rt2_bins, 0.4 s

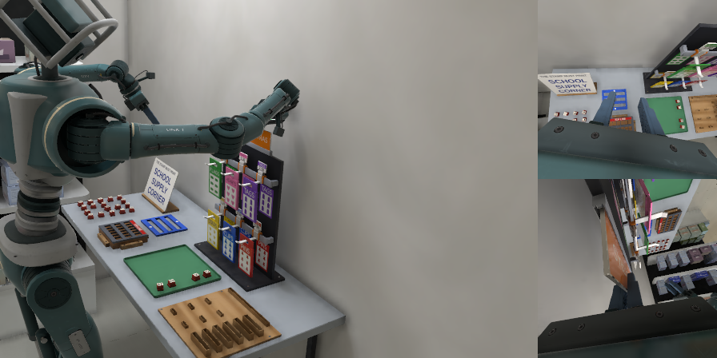R 617 -42 456, 0 70 -71, -100 0 0, 3. L 443 325 415, 56 -16 -82, -27 -96 0, 40. Base. Camera -289 -1354 866, 56 76 -34, 82 -57 7

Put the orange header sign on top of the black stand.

0 128 128 128 128 128 128 207 128 128 128 128 128 128 163 128 128 128
